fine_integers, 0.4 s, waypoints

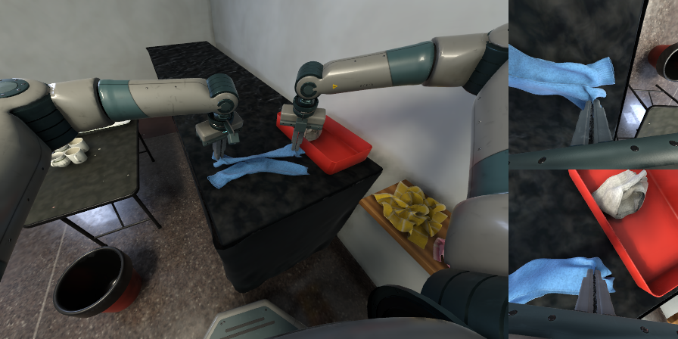R 614 -303 93, 18 -9 -98, -47 -88 0, 2. L 640 -21 93, 30 12 -95, -38 92 0, 4. Base. Head -14 46. Camera 134 -22 525, 67 -17 -72, -25 -97 0
61367,-30343,9289,29905,-7411,3037,237,64005,-2111,9268,-5510,27650,932,361,0,0,0,-2508,7988

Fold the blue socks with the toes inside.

58909,-29879,6243,29912,-7409,2999,0,61571,-1709,6255,-5512,27678,950,6,-2,-11,3,-2499,7987
